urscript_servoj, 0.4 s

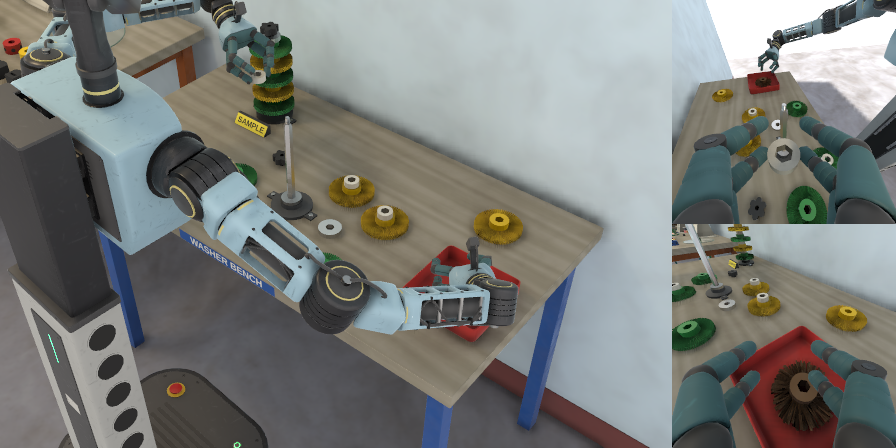R joints 7 66 -13 59 137 -74 -11, 471 -468 109, 49 73 -47, 83 -56 0, 56, tips 19 -36 131, 19 36 131, -19 35 130, -19 -35 130. L joints 81 53 -79 83 144 -76 11, 494 117 309, -19 -86 -47, -98 22 0, 31, tips 19 24 131, 19 -24 131, -19 -24 130, -19 23 131. Torso joints 674. Base. Camera -528 -1114 1244, 54 53 -66, 69 -72 0
servoj([0.1147, 1.1564, -0.2255, 1.0226, 2.3884, -1.2992, -0.1875]) # right
rq_move(128) # right
set_thumb([0.019, -0.036, 0.131]) # right
set_index([0.019, 0.036, 0.131]) # right
set_middle([-0.019, 0.035, 0.130]) # right
set_ring([-0.019, -0.035, 0.130]) # right
servoj([1.4169, 0.9187, -1.3795, 1.4570, 2.5215, -1.3253, 0.1986]) # left
rq_move(184) # left
set_thumb([0.019, 0.024, 0.131]) # left
set_index([0.019, -0.024, 0.131]) # left
set_middle([-0.019, -0.024, 0.130]) # left
set_ring([-0.019, 0.023, 0.131]) # left
set_torso([0.674])
set_base([0.000, 0.000, 0.0000])

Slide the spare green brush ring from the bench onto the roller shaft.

servoj([-0.1242, 1.2160, -0.1783, 1.3757, 2.4127, -1.2587, -0.2433]) # right
rq_move(127) # right
set_middle([-0.019, 0.035, 0.131]) # right
set_ring([-0.019, -0.035, 0.131]) # right
rq_move(185) # left
set_middle([-0.019, -0.017, 0.129]) # left
set_ring([-0.019, 0.016, 0.130]) # left
set_base([0.000, 0.000, -0.0003])
